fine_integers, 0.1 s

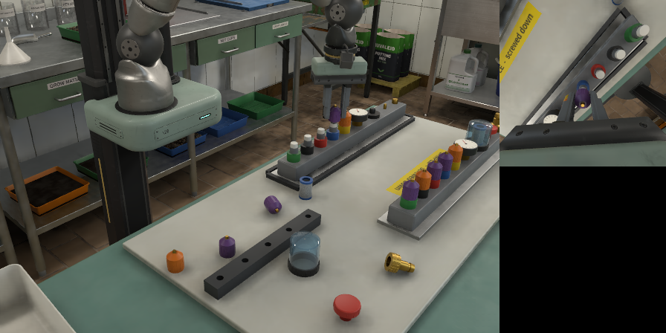R 525 161 120, 0 0 -100, -69 -72 0, 26. Camera 1079 -722 542, -59 65 -48, 74 68 0
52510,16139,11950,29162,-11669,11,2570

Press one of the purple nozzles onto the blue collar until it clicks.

52517,16081,11949,29153,-11671,10,0
